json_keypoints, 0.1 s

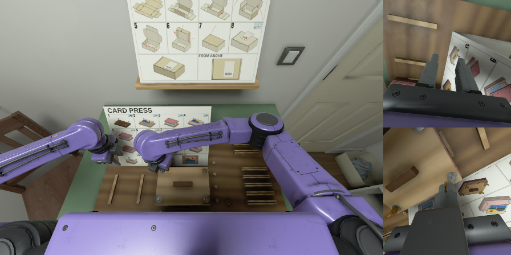R 302 118 116, -1 -1 -100, 36 93 -2, 3. L 333 307 131, 0 -1 -100, 100 0 0, 34. Base. Head 0 57. Camera 119 2 704, 54 0 -84, 0 -100 0
{"right": {"points": [303.6, 119.8, 235.9, 298.4, 107.6, 116.1, 306.5, 128.8, 115.7]}, "left": {"points": [333.2, 307.9, 250.8, 359.7, 306.7, 130.7, 305.9, 306.4, 130.9]}, "base": [0.0, 0.0, 0.000], "head": [0.001, 1.000]}

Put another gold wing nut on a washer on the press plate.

{"right": {"points": [299.5, 132.3, 226.1, 296.5, 123.1, 106.1, 303.2, 142.0, 106.2]}, "left": {"points": [333.6, 308.5, 250.8, 360.2, 308.2, 130.8, 306.5, 307.9, 130.9]}, "base": [0.1, 0.0, 0.000]}
